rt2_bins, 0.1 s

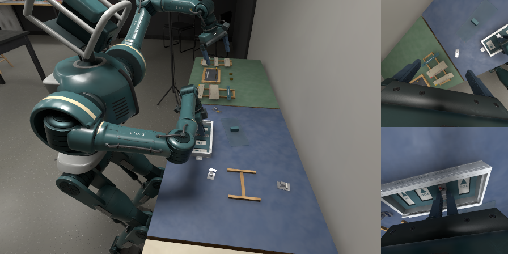R 401 125 29, 29 0 -96, 0 100 0, 11. L 446 360 304, 33 11 -94, -71 -63 -32, 110. Base. Camera 433 -629 645, -9 78 -62, 99 12 0

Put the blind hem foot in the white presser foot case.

0 128 128 127 128 128 128 254 128 128 128 128 128 128 0 128 128 128
